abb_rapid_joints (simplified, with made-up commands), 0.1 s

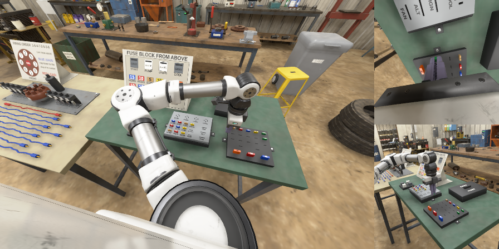R joints -50 97 80 124 79 94 16, 622 -85 93, 0 0 -100, 100 -1 0, 4. Torso joints 635. Base. Camera 245 18 542, 62 15 -77, 23 -97 0
MoveAbsJ [-50.5,96.7,80.2,124.2,79.0,94.0,15.9], v10, fine, tool0;
g_MoveTo 3.9;
Set_torso [634.8];
Set_base [0.0,0.0,0.0];

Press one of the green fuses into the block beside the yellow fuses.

MoveAbsJ [-58.9,95.8,79.4,125.8,79.1,95.1,22.6], v400, fine, tool0;
g_MoveTo 0.0;
